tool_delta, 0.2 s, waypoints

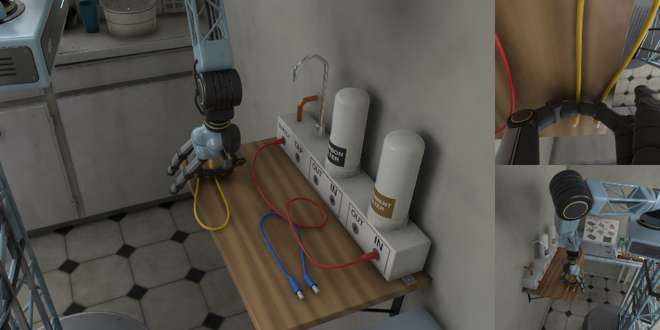R -84 760 981, -9 98 20, -96 -3 -27, 0, tips 0 -12 157, 30 107 171, 0 9 159, -30 104 171. Camera 1649, 0 60 80, 100 0 0

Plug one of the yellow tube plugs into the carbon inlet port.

R492501461501500505500t500520486i500497501m500467474r500493504
